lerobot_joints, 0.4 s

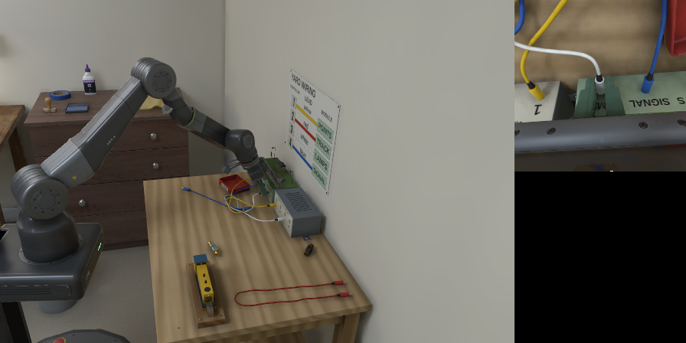R joints -35 60 66 -18 33 37, 692 323 39, 39 7 -92, -20 98 -1, 11. Torso joints 464. Base. Camera 533 -1015 815, 9 88 -46, 100 -8 4
{"j1.pos": -35.1, "j2.pos": 60.2, "j3.pos": 66.1, "j4.pos": -17.9, "j5.pos": 33.3, "j6.pos": 37.0, "grip.pos": 10, "t1.pos": 464.4, "forward.pos": 0.0, "left.pos": 0.0, "turn_left.pos": 0.0}

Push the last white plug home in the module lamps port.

{"j1.pos": -34.8, "j2.pos": 61.1, "j3.pos": 64.4, "j4.pos": -17.7, "j5.pos": 33.3, "j6.pos": 36.5, "grip.pos": 0, "t1.pos": 464.3, "forward.pos": 0.0, "left.pos": 0.1, "turn_left.pos": 0.0}
